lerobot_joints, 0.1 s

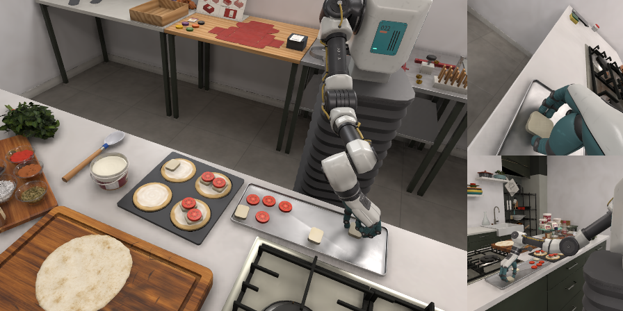R joints 44 -10 55 27 -86 -68, 587 -37 20, 0 0 -100, 26 97 0, 37, tips 15 21 125, 24 73 126, 6 73 125, -10 40 67, -21 39 60. Torso joints 449. Base. Camera 1235 -316 758, -76 -11 -64, -20 98 6
{"j1.pos": 44.3, "j2.pos": -9.9, "j3.pos": 55.2, "j4.pos": 27.3, "j5.pos": -85.5, "j6.pos": -67.6, "grip.pos": 39, "thumb_x.pos": 15.1, "thumb_y.pos": 20.6, "thumb_z.pos": 124.6, "index_x.pos": 23.9, "index_y.pos": 72.7, "index_z.pos": 125.6, "middle_x.pos": 6.5, "middle_y.pos": 72.6, "middle_z.pos": 125.4, "ring_x.pos": -9.7, "ring_y.pos": 40.1, "ring_z.pos": 66.5, "little_x.pos": -21.3, "little_y.pos": 38.9, "little_z.pos": 59.8, "t1.pos": 448.9, "forward.pos": 0.0, "left.pos": 0.0, "turn_left.pos": 0.0}

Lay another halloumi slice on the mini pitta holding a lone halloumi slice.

{"j1.pos": 44.3, "j2.pos": -9.9, "j3.pos": 55.2, "j4.pos": 27.3, "j5.pos": -85.5, "j6.pos": -67.6, "grip.pos": 31, "thumb_x.pos": 15.0, "thumb_y.pos": 23.6, "thumb_z.pos": 124.5, "index_x.pos": 23.9, "index_y.pos": 66.8, "index_z.pos": 125.6, "middle_x.pos": 6.5, "middle_y.pos": 67.7, "middle_z.pos": 125.3, "ring_x.pos": -9.6, "ring_y.pos": 40.1, "ring_z.pos": 65.7, "little_x.pos": -21.4, "little_y.pos": 38.9, "little_z.pos": 59.4, "t1.pos": 448.9, "forward.pos": 0.0, "left.pos": 0.0, "turn_left.pos": 0.0}
